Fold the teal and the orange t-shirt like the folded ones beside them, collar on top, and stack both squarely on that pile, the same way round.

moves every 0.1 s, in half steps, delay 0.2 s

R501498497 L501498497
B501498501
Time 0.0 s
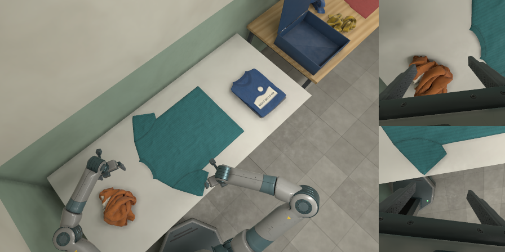C570 R534840290500600500592500540128e607742257 L382851303500600500592500540128e356796223

B502493502
B504485505
B507477508
B509470510
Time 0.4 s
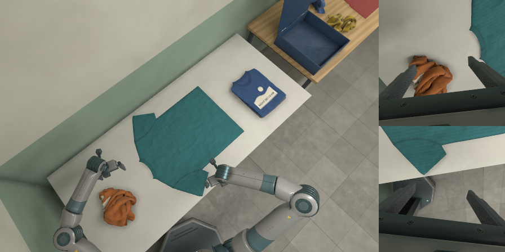C570 R534839291500600500592500540128e608742258 L383851304500600500592500540128e357796223

B511463511
B513457514
B515452516
B517448518
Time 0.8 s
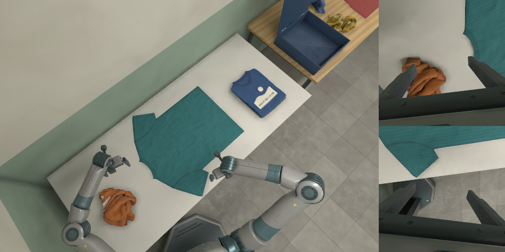C570 R542839302500600500590500543128e615742270 L390851310500600500590500543128e366796228

B518443519
B519439520
L502498499 B520437521
B521435522
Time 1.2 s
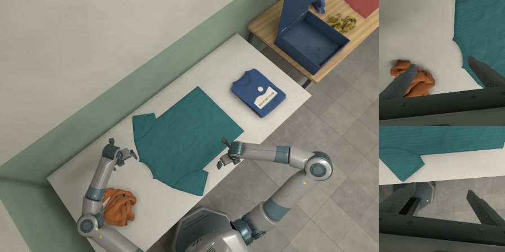C570 R551839318500600500588500548128e627742292 L399851318500600500588500547128e380796236

B521433522
B521433522
B521434522
B520435522
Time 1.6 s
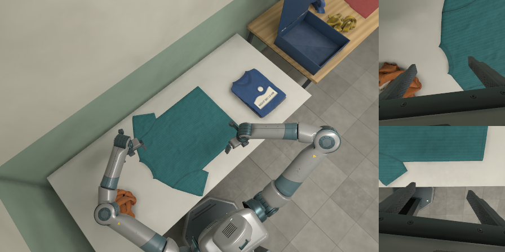C570 R565839344500600500584500554128e641742320 L413851333500600500584500554128e398796248

R498498496 B520437521
B519440520
B518444519
B516448517
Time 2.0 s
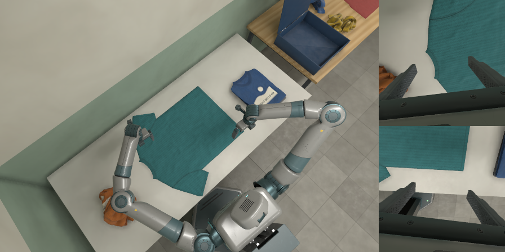C570 R574840365500600500581500559128e653742350 L423851345500600500581500559128e415796261

B514454515
B512460514
B511466512
B509472509
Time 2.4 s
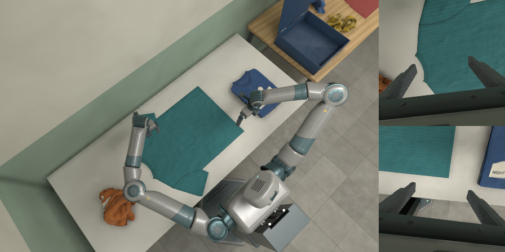C570 R582840387500600500577500564128e660742374 L433851358500600499577500563128e428796273

B506479506
B504486504
hold
hold
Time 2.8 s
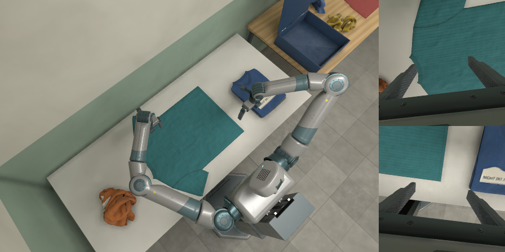C570 R585840397500600500576500566128e664742387 L437851365500600499576500565128e435796279

hold
hold
hold
hold
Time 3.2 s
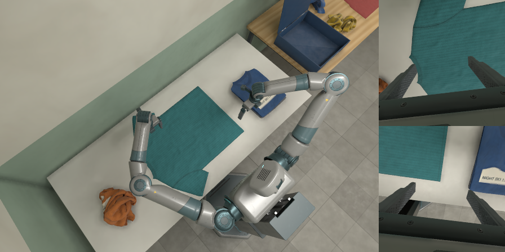C570 R585839396500600500575500566128e665742388 L436851364500600500576500566128e436796280

hold
hold
hold
R501496497 L501496497
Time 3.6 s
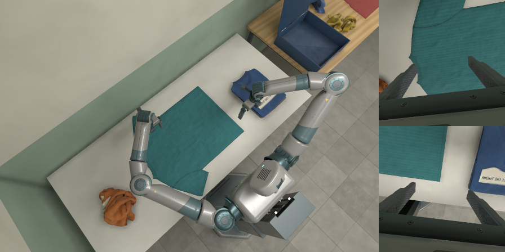C570 R585840397500600500575500566128e665742388 L437851365500600500576500565128e436796280

R501488497e495490503 L501488497e502492504
R501476497e495476503 L501476497e503478505
R501460497e493462504 L501458497e503464505
R501444497e495450503 L501444497e503452505
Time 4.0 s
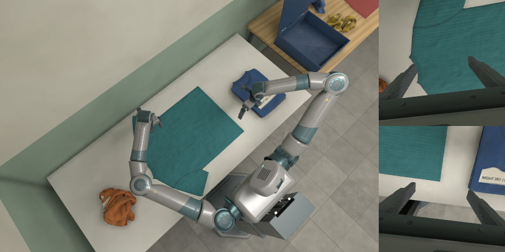C570 R585839397500600500575500566128e665742388 L437850365500600500576500565128e436795280

R501430497e497442499 L501432497e503442505
R501432497e496442500 L501434497e503442505
R501438497e494444501 L501438497e503444505
R501446497e493446504 L501446497e501448506
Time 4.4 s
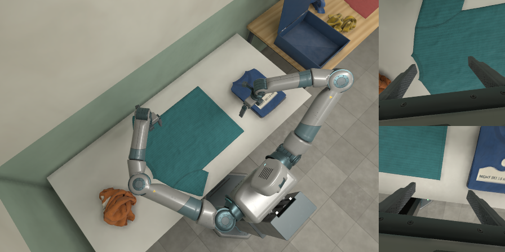C570 R585830397500600500575500566128e665735388 L437841364500600500576500565128e436788280

R499444498e493446504 L501442497e501448506
R499446498e493446504 L501446497e501448506
R501444497e493446504 L501444497e501448506
R501444497e495446503 L501444497e501448506
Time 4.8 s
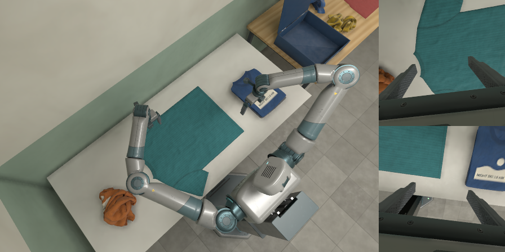C570 R585821397500600500575500566128e665726388 L437832364500600500576500565128e436779280

R501444497e495446503 L501444497e501448506
R501446497e495448503 L501446497e501450506
R501448497e494448506 L501448497e501452506
R501448497e494446506 L501448497e501450506
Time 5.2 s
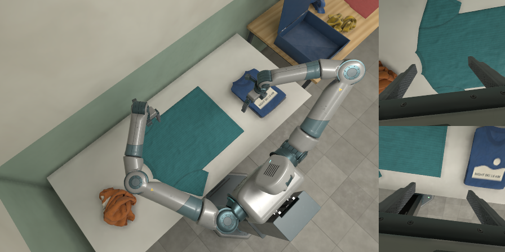C570 R585812397500600500575500566128e665717388 L437823364500600500576500565128e436770280

R501452497e492446507 L501454497e500450504
R501464497e490454508 L501464497e500460504
R501478497 L501478497
hold
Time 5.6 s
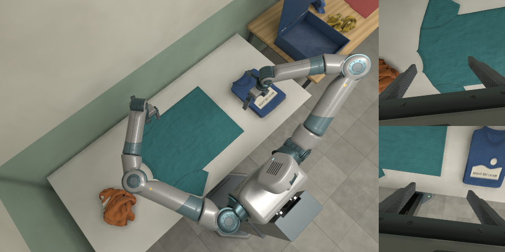C570 R585804397500600500575500566128e665708388 L437815365500600500576500565128e436761280

hold
hold
hold
hold
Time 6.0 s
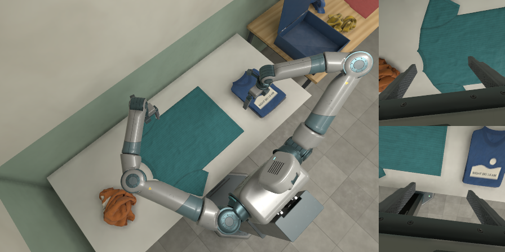C570 R585802397500600500575500566128e665705388 L437814365500600500576500565128e436758280

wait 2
R504498500
R508496502500502500500
R513494507501504502500
R517494511501506502500
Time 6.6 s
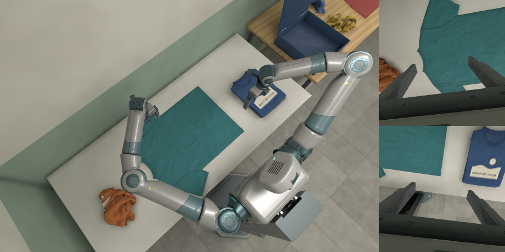C570 R585802397500600500575500566128e665705388 L437814365500600500576500565128e436758280

R524494514504506503500
R529492519504508503500e530510492
R535492522504510503500e537512489
R540492523502510504500e543516487
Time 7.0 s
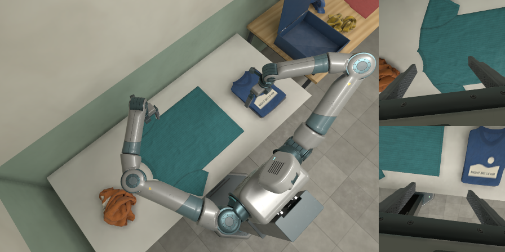C570 R588801399499600501577500563128e668706388 L437813365500600500576500565128e436758280

R546494525502512504500e550522486
R549496526503512505500e554528486
R553498526503514505500e556534485
R556502526501514506500e560540485
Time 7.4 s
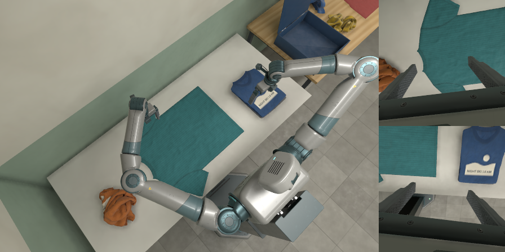C570 R595801404497600502581502558128e676709385 L437813365500600500576500565128e436758280

R557506525501514506500
R556510524499514507500
R556516519498514505500
R554520518497512506500
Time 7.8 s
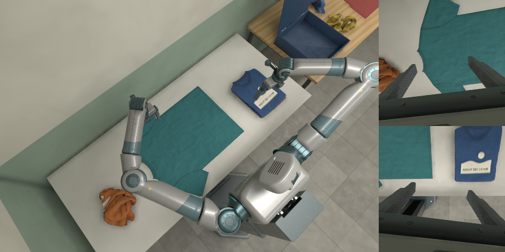C570 R603801409493600503585505552128e687716382 L437813365500600500576500565128e436758280

R550526516497510506500e554570495
R546532513495510507500e552578499
R540538510495508507500e546584504
R532542508495506507500e539588508
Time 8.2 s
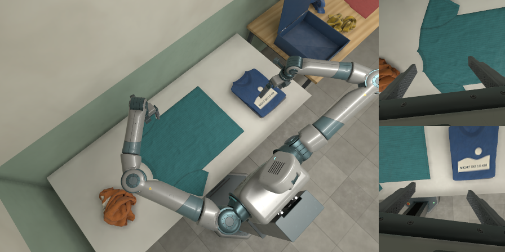C570 R612805412488599501588510546128e698727380 L437813365500600500576500565128e436758280

R523546505493504508500e530592513
R515548503492502507500e522594520
R505550502492498507500e513600527
R495552498493496504500e505600534
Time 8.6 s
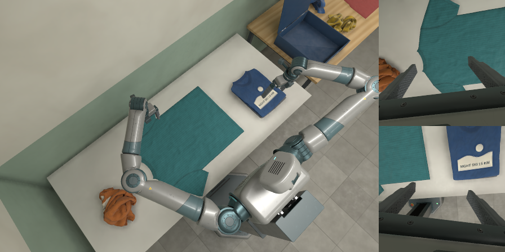C570 R617812414483599498589516542128e706741380 L437813365500600500576500565128e436758280

R487552498493492504500e496600539
R479550495495490503500e487596542
R471548498495488503500e479592546
R463546495496488500500e472590552
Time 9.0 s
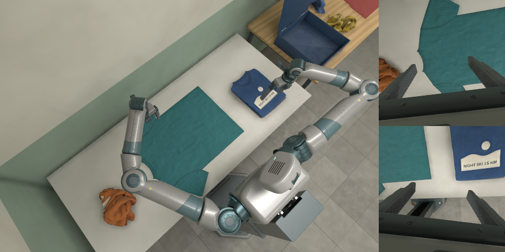C570 R617821415480598493588521543128e708756384 L437813365500600500576500565128e436758280

R459542495497486499500e459580554
R454538496499484498500
R451532498499482498500e450564555 Le504502507
R451528498501480497500e447554557
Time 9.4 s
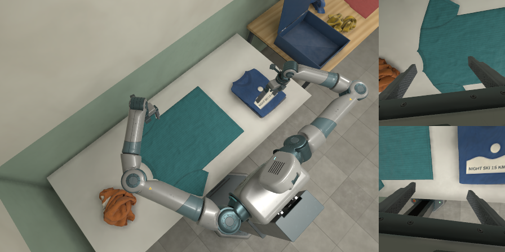C570 R611829414480597489584523549128e704769391 L437813365500600500576500565128e436758280

R446522498503480496500e438546557
R447518499503480494500e436532558
R449512499505480493500e431528554
R453508501507480492500e439516550
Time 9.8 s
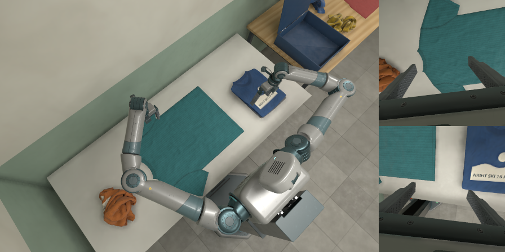C570 R604833414483598487579522557128e697778399 L437813365500600500576500565128e436758280

R455504502508482493500e434510546
R458502503510484492500e441502542
R461498503510484492500e437498539
R463496504510484492500e444496535
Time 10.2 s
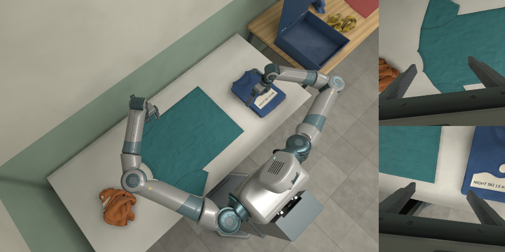C570 R595835415489599489573516567128e687782407 L437814365500600500576500565128e436758280

R466494505510486492500e445492533
R471494505510488492500e447490529
R475492505510488492500e453486526
R480490504510490492500e455488522
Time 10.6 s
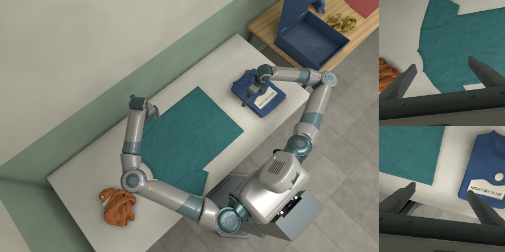C570 R589835416494600493567509573128e678781412 L437813365500600500576500565128e436758280

R483490502508492493500e467488518
R486492503506494494500e472490515
R489494501505494497500
R491494500504496498500
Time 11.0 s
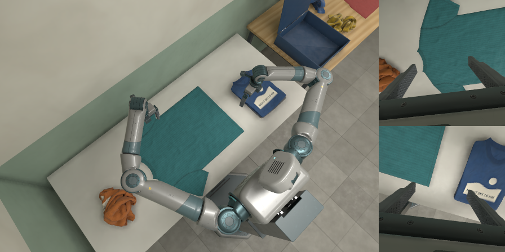C570 R586834417498600497564503577128e671779416 L437813365500600500576500565128e436758280

hold
R499496498502498499500
hold
R501498497
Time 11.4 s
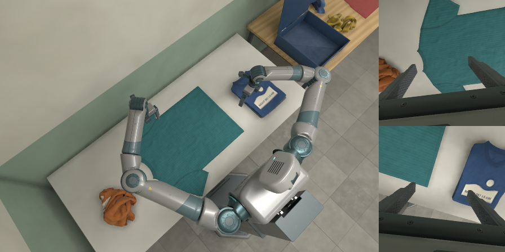C570 R584834418500600500562501579128e669778417 L437813365500600500576500565128e436758280

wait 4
R500496496
R499496494
hold
hold
hold
